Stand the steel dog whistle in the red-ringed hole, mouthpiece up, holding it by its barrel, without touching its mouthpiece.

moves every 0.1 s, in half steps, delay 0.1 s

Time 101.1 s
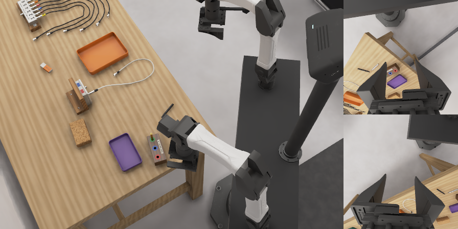C562 R529846531501600501484501401075 L497845386500600501484501401075

hold
R489502489496510499500 L498498488502506500500
R471504472490524501496 L492496467504516502500
R449506455484536502500 L490496438505520505500
R423510442480546501495 L488494404
R397512426478550501500 L491492380505512505500
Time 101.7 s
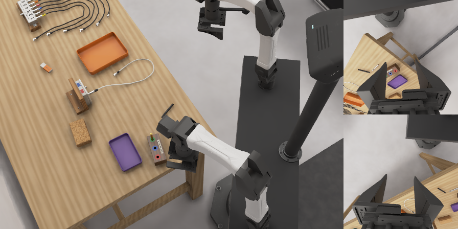C562 R528846530501600499479500402071 L496845384500600501481500402075

R378514414476550501495 L498490371505504505500
R367518402476550499500 L505494380505500505500
R364520394476550495496 L513498399504496502500
R365522388475550493500 L513500429504496501500
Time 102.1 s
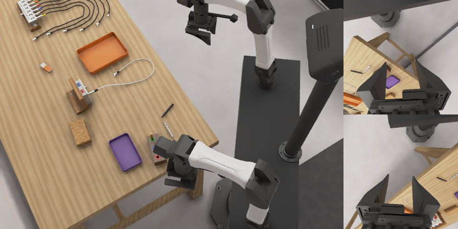C562 R515848521500600492464492407062 L495844367499600501482501402075

R370524381475550489495 L509502459
R379526376475550487500
R386528368476550483496
R391532361478548483500 L502500498
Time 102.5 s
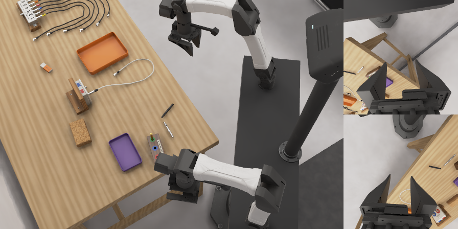C562 R498851508500599483449485415053 L497844358499600501484501401075

R393536357478548481495
R398540352480546481500
R402544348480546479496
R411548345481546477500
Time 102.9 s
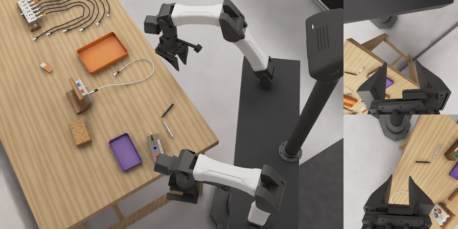C562 R484856491502597476435483426044 L497844358499600501483501401075

R419554344483544476495
R428558342483544476500
R434562340485542474496
R444568340487538474500
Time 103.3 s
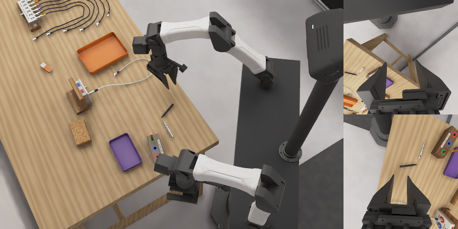C562 R474862472507595469424485437035 L497844358499600501483501401075

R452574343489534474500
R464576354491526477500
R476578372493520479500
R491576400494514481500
